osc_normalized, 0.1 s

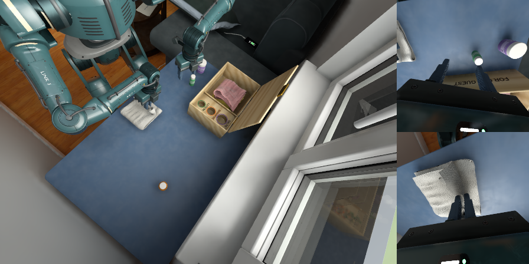R 322 -20 776, 5 -18 -98, -16 97 -19, 8. L 331 200 859, 0 0 -100, 14 99 0, 62. Base. Camera 693 -198 1576, -15 33 -93, 64 75 17

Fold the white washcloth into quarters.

[-0.005, 0.014, 0.003, 0.035, 0.006, 0.000, 0.57, 0.000, 0.000, 0.000, 0.000, 0.000, 0.000, -0.14, 0.000, 0.000, 0.000]
